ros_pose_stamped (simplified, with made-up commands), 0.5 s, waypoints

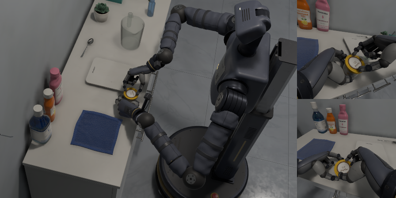R 482 75 65, 5 59 -81, 100 -5 2, 27, tips 20 17 124, 16 74 125, 7 43 74, -10 40 66, -22 39 59. L 483 103 23, 0 -79 -61, -100 0 -1, 49, tips 14 -12 124, 23 -79 125, 6 -75 125, -10 -43 56, -22 -42 51. Camera 343 1296 1632, 3 -61 -79, -97 -20 12
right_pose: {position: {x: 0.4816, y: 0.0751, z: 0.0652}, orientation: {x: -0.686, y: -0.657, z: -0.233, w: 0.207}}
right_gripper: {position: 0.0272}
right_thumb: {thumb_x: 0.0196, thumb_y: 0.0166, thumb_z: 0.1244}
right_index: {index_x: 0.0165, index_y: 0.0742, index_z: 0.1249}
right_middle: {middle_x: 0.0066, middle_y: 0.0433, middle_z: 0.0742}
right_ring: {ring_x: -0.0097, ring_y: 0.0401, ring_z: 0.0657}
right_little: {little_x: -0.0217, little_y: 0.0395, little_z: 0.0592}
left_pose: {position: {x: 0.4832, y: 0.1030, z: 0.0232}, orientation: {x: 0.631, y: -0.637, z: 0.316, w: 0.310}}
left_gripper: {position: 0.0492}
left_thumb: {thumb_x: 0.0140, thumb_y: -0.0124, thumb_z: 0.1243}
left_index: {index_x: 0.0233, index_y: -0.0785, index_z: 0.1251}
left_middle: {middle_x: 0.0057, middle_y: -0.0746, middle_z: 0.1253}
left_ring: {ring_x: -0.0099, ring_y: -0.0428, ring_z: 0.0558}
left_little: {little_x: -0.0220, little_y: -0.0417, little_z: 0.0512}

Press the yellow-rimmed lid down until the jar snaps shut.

right_pose: {position: {x: 0.4810, y: 0.0774, z: 0.0387}, orientation: {x: -0.692, y: -0.656, z: -0.222, w: 0.205}}
right_gripper: {position: 0.0092}
right_thumb: {thumb_x: 0.0161, thumb_y: 0.0305, thumb_z: 0.1221}
right_index: {index_x: 0.0163, index_y: 0.0627, index_z: 0.1228}
right_middle: {middle_x: 0.0066, middle_y: 0.0433, middle_z: 0.0717}
right_ring: {ring_x: -0.0097, ring_y: 0.0401, ring_z: 0.0632}
right_little: {little_x: -0.0207, little_y: 0.0395, little_z: 0.0562}
left_pose: {position: {x: 0.4843, y: 0.1026, z: 0.0221}, orientation: {x: 0.630, y: -0.636, z: 0.317, w: 0.313}}
left_gripper: {position: 0.0344}
left_thumb: {thumb_x: 0.0162, thumb_y: -0.0328, thumb_z: 0.1214}
left_index: {index_x: 0.0224, index_y: -0.0661, index_z: 0.1232}
left_middle: {middle_x: 0.0057, middle_y: -0.0643, middle_z: 0.1227}
left_ring: {ring_x: -0.0100, ring_y: -0.0430, ring_z: 0.0556}
left_little: {little_x: -0.0213, little_y: -0.0410, little_z: 0.0508}
